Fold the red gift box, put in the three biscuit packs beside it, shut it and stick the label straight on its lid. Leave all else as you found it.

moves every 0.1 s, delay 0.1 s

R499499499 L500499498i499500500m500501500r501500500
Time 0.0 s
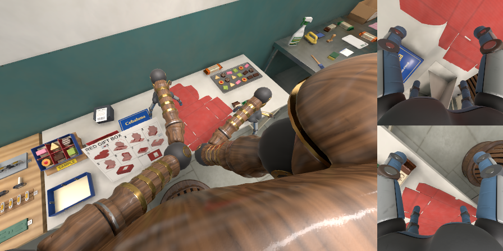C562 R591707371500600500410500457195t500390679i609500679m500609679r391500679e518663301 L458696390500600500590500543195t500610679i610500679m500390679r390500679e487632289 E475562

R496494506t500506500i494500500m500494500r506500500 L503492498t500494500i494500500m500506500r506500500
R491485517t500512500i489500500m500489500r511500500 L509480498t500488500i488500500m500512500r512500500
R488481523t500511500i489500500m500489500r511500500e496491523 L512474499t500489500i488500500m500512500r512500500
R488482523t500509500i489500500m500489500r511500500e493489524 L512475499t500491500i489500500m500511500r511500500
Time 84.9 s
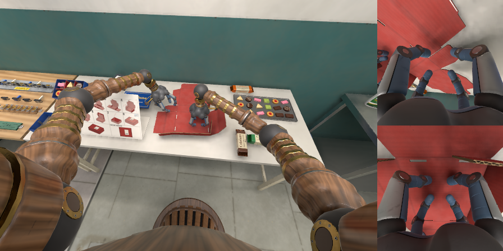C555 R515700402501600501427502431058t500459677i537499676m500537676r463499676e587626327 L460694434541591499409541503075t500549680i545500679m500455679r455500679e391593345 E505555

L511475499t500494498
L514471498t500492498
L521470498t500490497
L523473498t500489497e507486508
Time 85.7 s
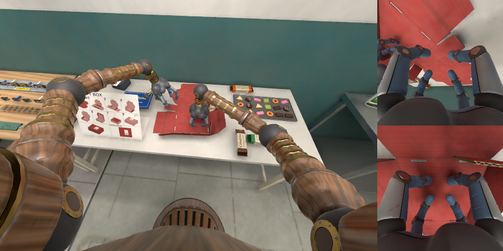C555 R514700402501600501427501431058t500459677i537499676m500537676r463500676e586626327 L461680434542591499409542503065t500540677i545500679m500455679r455500679e388584346 E505555

L480531500t500505502
L491528499
L500520499
L505512499
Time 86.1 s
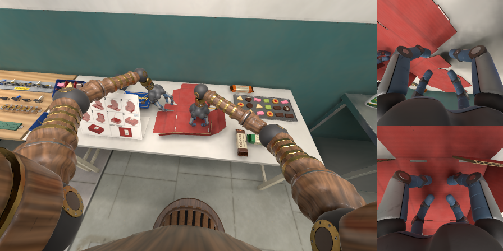C555 R515700402501600501427501431058t500459677i537499676m500537676r463500676e587626327 L454693434543590499410543503069t500544679i545500679m500455679r455500679e388593344 E505555

L509505499
L510499499
L511490499r501500500e506492506
L509482499t500501500
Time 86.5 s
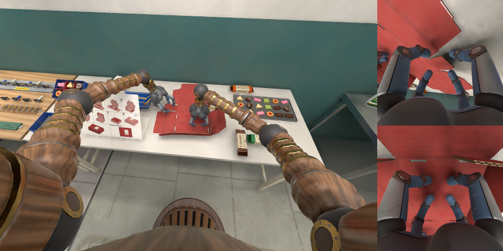C555 R515700402501600501427502431058t500459677i537499676m500537676r463500676e587626327 L458695434542591499410542503069t500544679i545500679m500455679r455500679e390595344 E505555

L506486499
L502495499
hold
hold
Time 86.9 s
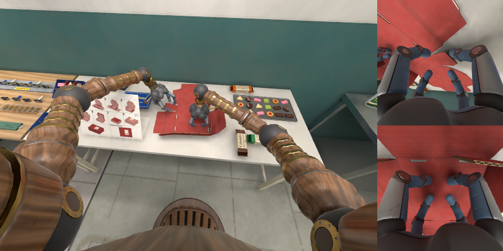C555 R515700402501600501427502431058t500459677i537499676m500537676r463499676e587626327 L459691434542591499409542503070t500545679i545500679m500455679r455500679e389591345 E505555

L507492499
L514484499
L518481499
L522483498
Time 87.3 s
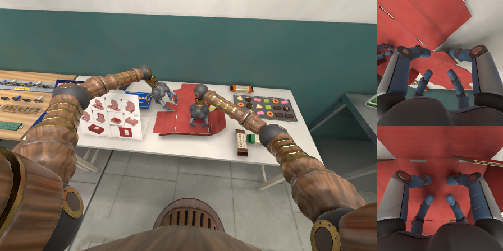C555 R515700402501600501427502431058t500459677i537499676m500537676r463499676e587626327 L463686434542591499409542503071t500545679i545500679m500455679r455500679e389590345 E505555

L527487499e514492509
L533491499t500499500e519495510
L538495498500500499500e522500510
L540498498500500498500e524504509
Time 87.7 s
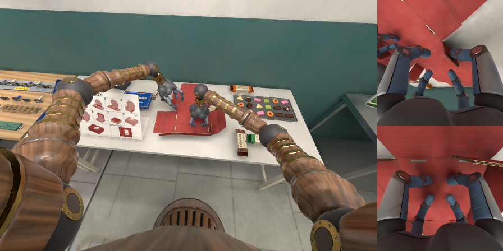C555 R515700402501600501427501431058t500459677i537499676m500537676r463499676e587626327 L475681434542591499409542503071t500545679i545500679m500455679r455500679e393586349 E505555

L536502498500500495500e521512506
L531507498500500491500e516520501
L523512498500500488500
L516514499500500487500
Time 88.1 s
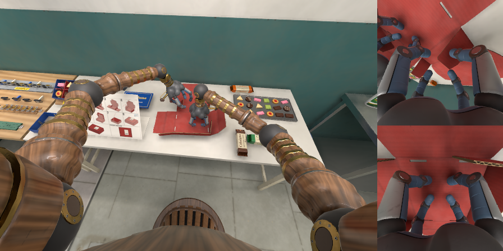C555 R514700402501600501427501431058t500459677i537499676m500537676r463499676e587626327 L490683433551586498414551503070t500545679i545500679m500455679r455500679e400590351 E505555

L509516499500500487500
L506516499500499488500
L504514499500499492500
L503511499500500496500
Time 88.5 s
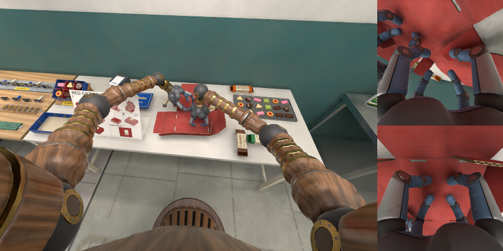C555 R514700402501600501427502431058t500459677i537499676m500537676r463499676e587626327 L495690433565576498424565502070t500544679i545500679m500455679r455500679e403603347 E505555

hold
L501500499t500502500
L498491499500500502500t500503501
L493481499500500504500t500503501e492482505
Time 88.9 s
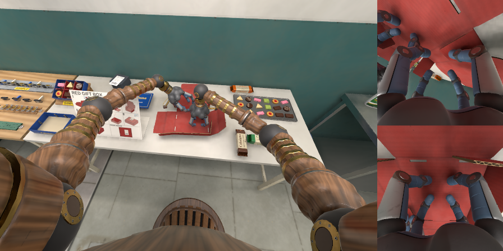C555 R514700402501600501427501431058t500459677i537499676m500537676r463499676e587626327 L495691433567575498425567503068t500543678i545500679m500455679r456500679e404606346 E505555

L487476500500500507500t500502501
L483477500500500510500
L477483500500500512500
L473489501500500512500
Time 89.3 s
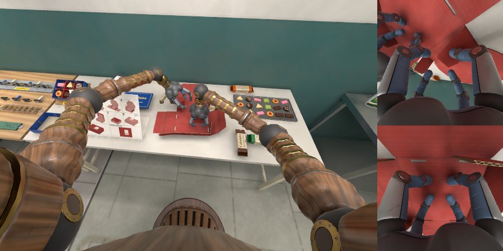C555 R514700402501600501427501431058t500459677i537499676m500537676r463499676e587626327 L488682434557582499418557502070t500545679i545500679m500455679r456500679e398596348 E505555

L472497501500500511500e498480505
L473504500500500511500
L483504500
L495501500500501502500
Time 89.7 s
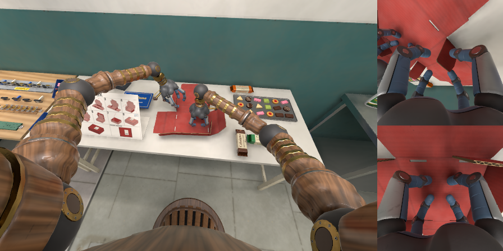C555 R514700402501600501427501431058t500459677i537499676m500537676r463499676e587626327 L476682434543590499410543502071t500545679i545500679m500455679r456500679e395587349 E505555

hold
L502500499
hold
hold
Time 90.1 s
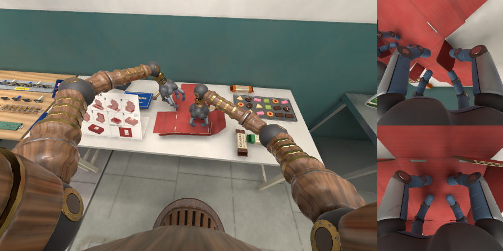C555 R514700402501600501427501431058t500459677i537499676m500537676r463499676e587626327 L475682434543590499410543503071t500545679i545500679m500455679r456500679e395586349 E505555

hold
L500500499
hold
L501500499
L501500499
hold
L500492499500500501500t500494500i495500500m500505500r505500500
L500477500500502501500
L500471502501508504500t500494500i495500500m500505500r505500500e508482507
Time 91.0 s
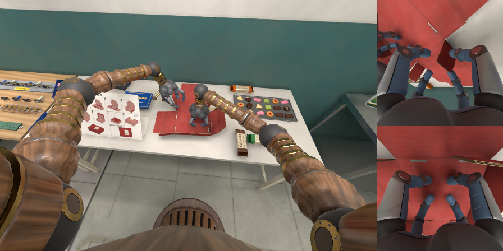C555 R514700402501600501427501431058t500459677i537499676m500537676r463499676e587626327 L475681434542591498409542503069t500544679i544500679m500456679r456500679e394586349 E505555

L499477504501517508500t500494500i495500500m500505500r505500500e524480513
L499486505501523510500t500494500i495500500m500505500r505500500e537485517
L499493506501525511500t500494500i495500500m500505500r505500500e542490516
L499497505502525512500t500494500i495500500m500505500r506500500e543493515
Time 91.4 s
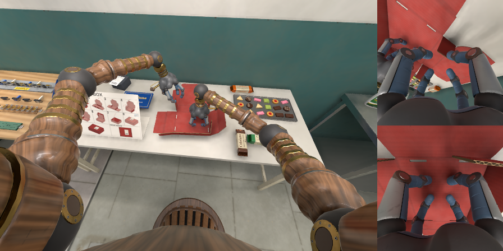C555 R515700402501600501427502431058t500459677i537499676m500537676r463499676e587626327 L474671435532594492409533524054t500536679i538500679m500462679r463500679e401578353 E505555

L499500504502525512500t500494500i495500500m500505500r505500500e542495512
L498504504502525512500t500494500i494500500m500505500r506500500e544498511
L498511503502524512500t500494500i494500500m500505500r506500500
L498519501502519509500t500494500i494500500m500505500r506500500
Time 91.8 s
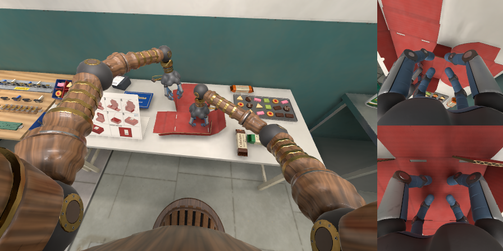C555 R514700402501600501427501431058t500459677i537499676m500537676r463499676e587626327 L472671437511598486421517558041t500528679i532500679m500468679r469500679e417574358 E505555

L499526498501510505500t500494500i494500500m500506500r506500500
L499525497t500494500i494500500m500506500r506500500
L500519496t500494500i494500500m500506500r506500500
L500511497t500494499i494500499m500506499r506500499
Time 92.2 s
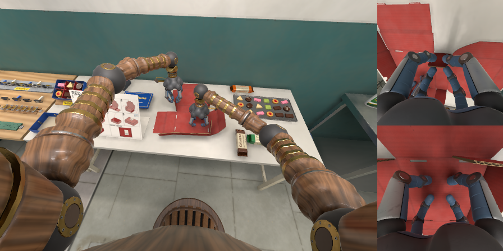C555 R514700402501600501427501431058t500459677i537499676m500537676r463499676e587626326 L471681437500599486431511572027t500521679i525500679m500474679r476500679e425580359 E505555

L502504498t500494499i494500499m500506499r506500499
L502500499t500494500i494500500m500506500r506500500
L503499499i495500500r505500500
L503500499t500495500i495500500m500505500r505500500
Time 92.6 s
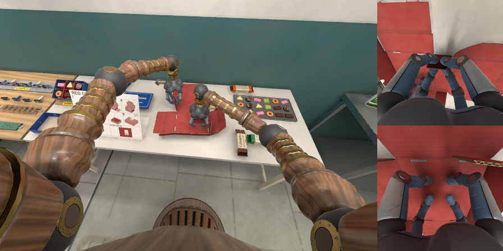C555 R514700402501600501427501431058t500459677i537499676m500537676r463499676e587626326 L472684437500599486431510572013t500514679i518500679m500481679r482500679e425581358 E505555

L503500499t500500499i494500499m500506499r500500499
Li495500500m500506500r500500499
L502500498i494500499m500501499
L502500499t500496498i496500497m500504497r506500497
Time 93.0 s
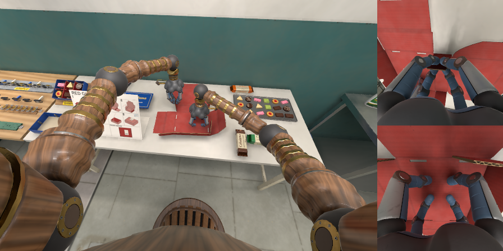C555 R514700402501600501427501431058t500459677i537499676m500537676r463499676e587626327 L472684437500599486431510572008t500513679i513500679m500485680r483500679e426581359 E505555

L503500499t500490495i489499493m501511493r513500493
L502499498501501501500t500485492i482499487m501520488r520500488
L501497495503501500500t500485492i480500487m501521487r520501488e493493501
L500496491506500500500m501520488r518502489
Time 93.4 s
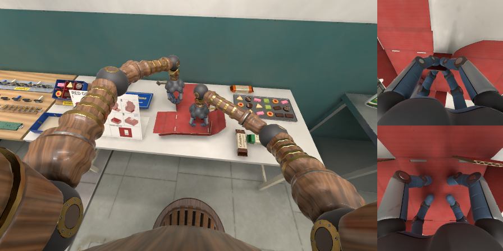C555 R514700402501600501427501431058t500459677i537499676m500537676r463499676e587626326 L473684436499599487432509572004t500511678i511500678m499487678r487499677e426581359 E505555

L498494486509500500500m502519488
L499494481512500499500
L499495477514500499500
L499497475515500499500e464481491
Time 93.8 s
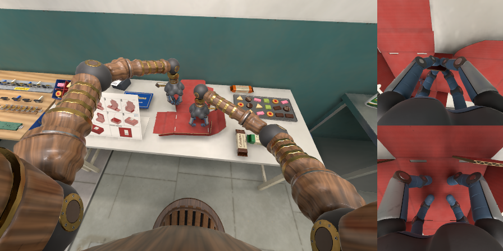C555 R514700402501600501427501431058t500460677i538499676m501538676r463500676e587626326 L473683432499600501432499573003t500510678i511500678m499487678r487499677e411574357 E505555

L500500473516500499500e471483492
L501503472516500499500e476487492
L501508471516500499500t500486491i482500488m504519488r518501490e480494492
L501512472516501499500
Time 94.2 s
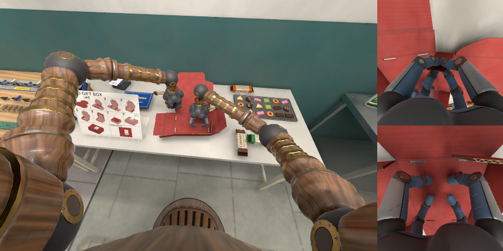C555 R514700402501600501428501431059t500460677i539499676m502539676r463501676e587626327 L473682423500597526431481570003t500510678i510500678m498487678r487499677e397565353 E505555

L500516473516501499500
L500520475516500499500m506518489
L500521480515500500500r516503491
L501521484514500500500e495534493
